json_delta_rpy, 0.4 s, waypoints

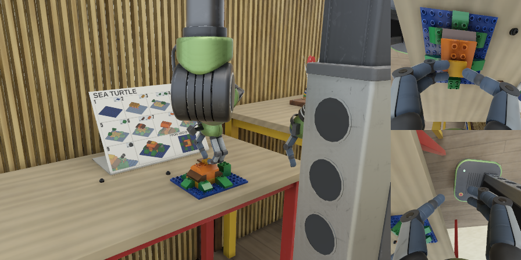R 241 -161 77, -1 0 -100, -98 -18 1, 42, tips 0 -30 145, 12 30 147, -12 29 146. L 400 65 71, 2 2 -100, 98 21 3, 21, tips 0 19 128, 12 -19 131, -12 -19 131. Base. Camera -451 475 438, 88 -38 -27, -40 -92 -1

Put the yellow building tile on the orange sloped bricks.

{"right": {"position": {"x": -0.4, "y": 0.0, "z": 0.1}, "grip": 0.34, "thumb": {"thumb_x": 0.0, "thumb_y": 0.1, "thumb_z": 0.1}, "index": {"index_x": 0.0, "index_y": 0.1, "index_z": -0.1}, "middle": {"middle_x": 0.0, "middle_y": 0.1, "middle_z": -0.1}}, "left": {"position": {"x": -4.2, "y": 2.4, "z": -16.5}, "rotation": {"roll": 0.1, "pitch": 0.6, "yaw": 0.5}, "grip": 0.05, "thumb": {"thumb_x": 0.0, "thumb_y": -9.8, "thumb_z": -5.2}, "index": {"index_x": 0.0, "index_y": 8.9, "index_z": -3.8}, "middle": {"middle_x": 0.0, "middle_y": 9.0, "middle_z": -3.9}}, "base": {"forward": -0.1, "left": -0.1, "turn_left": 0.0}}
